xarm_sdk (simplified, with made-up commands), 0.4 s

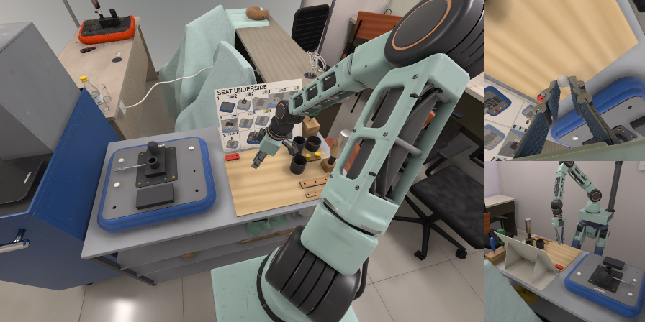R 475 -57 133, 16 26 -95, -86 51 0, 19. Base. Camera -6 117 774, 61 -14 -78, -23 -97 0
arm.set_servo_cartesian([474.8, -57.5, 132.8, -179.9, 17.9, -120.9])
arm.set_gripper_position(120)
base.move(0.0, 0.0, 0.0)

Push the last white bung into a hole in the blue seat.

arm.set_servo_cartesian([498.6, 39.5, 130.3, -180.0, 18.1, -109.0])
arm.set_gripper_position(71)
base.move(0.1, 0.1, 0.0)
